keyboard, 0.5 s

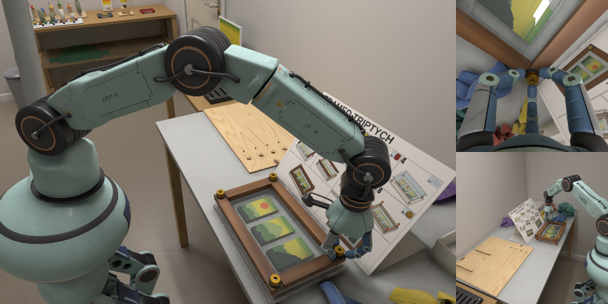R 248 602 449, 0 100 0, 84 0 54, 28, tips 0 -22 146, 19 11 147, -19 11 146. Base. Camera 1478, 0 59 81, 100 1 0

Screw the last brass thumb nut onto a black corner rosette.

> d2 q59
